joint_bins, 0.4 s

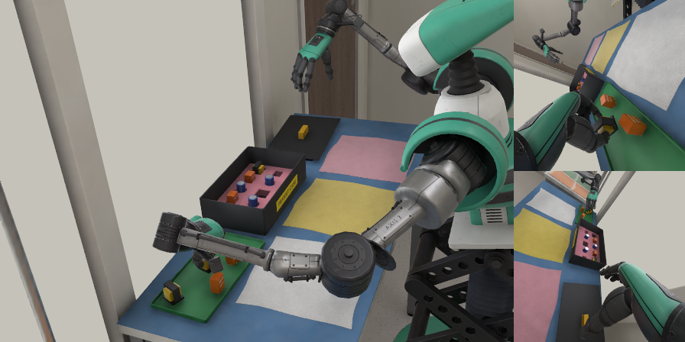R joints 71 54 -20 93 95 -103 -34, 518 -296 222, 0 0 -100, 41 91 0, 96, tips 15 -12 123, 21 106 124, 4 106 125, -13 107 122, -28 104 102. L joints 63 59 -34 66 114 -95 -110, 557 378 64, 32 -23 -92, 28 95 -15, 14, tips 15 -26 124, 16 -67 125, 6 -44 63, -9 -41 57, -21 -40 52. Torso joints 168. Base. Camera -8 1250 849, 38 -78 -49, -92 -39 -8

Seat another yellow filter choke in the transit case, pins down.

128 128 128 128 128 128 128 255 128 128 128 128 128 128 128 128 128 128 128 128 128 128 128 123 139 137 158 130 151 167 0 128 128 128 128 128 128 128 127 128 127 127 127 128 127 127 128 128 128 128
